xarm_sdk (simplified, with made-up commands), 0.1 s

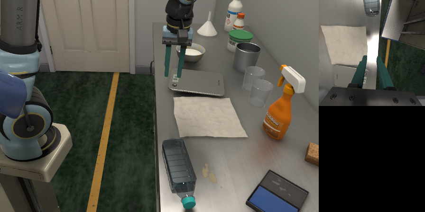R 416 -467 180, 0 2 -100, -15 99 2, 26. Camera -289 -537 589, 79 12 -61, 18 -98 5
arm.set_servo_cartesian([415.6, -467.4, 180.3, 178.7, 0.0, -171.2])
arm.set_gripper_position(280)

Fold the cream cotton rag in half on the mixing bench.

arm.set_servo_cartesian([410.3, -517.0, 165.6, 179.0, 0.3, -170.2])
